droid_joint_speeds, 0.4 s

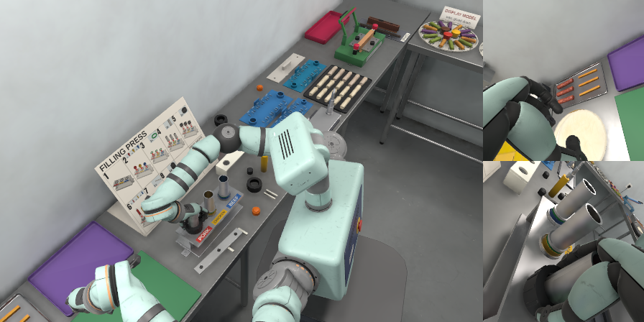R joints 115 11 -91 66 -119 147 -38, 432 41 118, -1 -2 -100, -58 -82 2, 49, tips 13 8 105, 20 70 106, 5 70 106. L joints 52 122 -20 108 127 -83 62, 452 440 334, 0 0 -100, -97 -26 0, 21, tips 14 -16 90, 14 -62 92, 5 -37 63. Torso joints 180. Base. Camera 34 626 1181, 25 -62 -75, -93 -37 0

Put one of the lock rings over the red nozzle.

[-0.66, 0.29, 0.89, 0.06, 0.30, -0.42, 2.25, 0.58, 0.000, 0.000, 0.000, 0.000, 0.000, 0.000, 0.000, 0.000, 0.000, 0.01, 0.01, -0.02, 0.00, 0.01, 0.01, -0.01, 0.74, 0.000, 0.000, 0.000, 0.000, 0.000, 0.000, 0.000, 0.000, 0.000, -0.001, 0.000, 0.000, 0.000]
